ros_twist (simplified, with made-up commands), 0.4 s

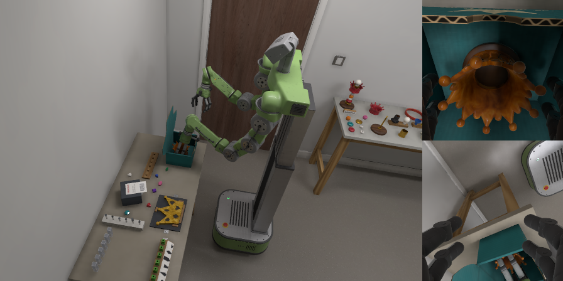R 460 -275 1027, 11 21 -97, -89 46 0, 75, tips 18 -44 147, 18 46 147, -18 46 147, -18 -46 147. L 533 1 883, 26 0 -97, 0 100 0, 126, tips 19 73 147, 18 -73 147, -18 -73 147, -18 73 147. Base. Camera 275 1361 2294, 4 -72 -69, -99 -14 9

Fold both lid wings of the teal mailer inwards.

right_twist: {linear: {x: 0.189, y: 0.078, z: 0.104}, angular: {x: 0.09, y: -0.02, z: 0.56}}
right_gripper: {position: 0.057}
right_thumb: {thumb_x: 0.000, thumb_y: 0.009, thumb_z: 0.000}
right_index: {index_x: 0.000, index_y: -0.016, index_z: 0.000}
right_middle: {middle_x: 0.000, middle_y: -0.016, middle_z: 0.000}
right_ring: {ring_x: 0.000, ring_y: 0.016, ring_z: 0.000}
left_twist: {linear: {x: -0.025, y: 0.072, z: 0.178}, angular: {x: -0.01, y: -0.01, z: -0.45}}
left_gripper: {position: 0.105}
left_thumb: {thumb_x: 0.000, thumb_y: -0.033, thumb_z: 0.000}
left_index: {index_x: 0.000, index_y: 0.034, index_z: 0.000}
left_middle: {middle_x: 0.000, middle_y: 0.033, middle_z: 0.001}
left_ring: {ring_x: 0.000, ring_y: -0.036, ring_z: 0.000}
cmd_vel: {linear: {x: 0.000, y: 0.000}, angular: {z: 0.000}}
